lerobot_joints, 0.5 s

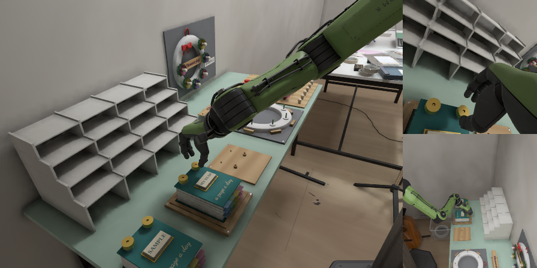R joints -3 43 88 -88 95, 375 -554 103, 0 -10 -99, -7 -99 10, 33, tips 14 23 124, 24 71 126, 6 71 125, -10 40 66. Torso joints 846. Base. Camera 719 -131 518, -56 -64 -53, -73 68 -5
{"j1.pos": -3.1, "j2.pos": 42.9, "j3.pos": 87.8, "j4.pos": -87.9, "j5.pos": 95.2, "grip.pos": 35, "thumb_x.pos": 14.3, "thumb_y.pos": 22.5, "thumb_z.pos": 123.9, "index_x.pos": 24.0, "index_y.pos": 70.9, "index_z.pos": 125.7, "middle_x.pos": 6.0, "middle_y.pos": 70.9, "middle_z.pos": 125.1, "ring_x.pos": -9.8, "ring_y.pos": 40.4, "ring_z.pos": 65.7, "t1.pos": 845.8, "forward.pos": 0.0, "left.pos": 0.0, "turn_left.pos": 0.0}

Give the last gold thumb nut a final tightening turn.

{"j1.pos": -4.6, "j2.pos": 42.2, "j3.pos": 85.4, "j4.pos": -81.8, "j5.pos": 93.1, "grip.pos": 35, "thumb_x.pos": 14.2, "thumb_y.pos": 22.4, "thumb_z.pos": 124.0, "index_x.pos": 24.0, "index_y.pos": 70.9, "index_z.pos": 125.7, "middle_x.pos": 6.0, "middle_y.pos": 71.5, "middle_z.pos": 125.1, "ring_x.pos": -9.8, "ring_y.pos": 40.7, "ring_z.pos": 65.9, "t1.pos": 845.8, "forward.pos": 0.0, "left.pos": 0.0, "turn_left.pos": 0.0}
